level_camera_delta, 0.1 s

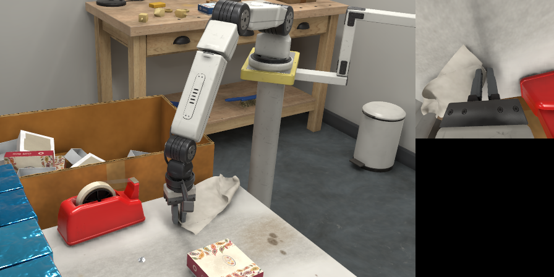R -36 725 1038, 0 100 1, -93 0 -36, 9. Camera 1497, 2 44 90, 100 -5 0

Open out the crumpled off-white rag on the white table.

R504500501500500500497
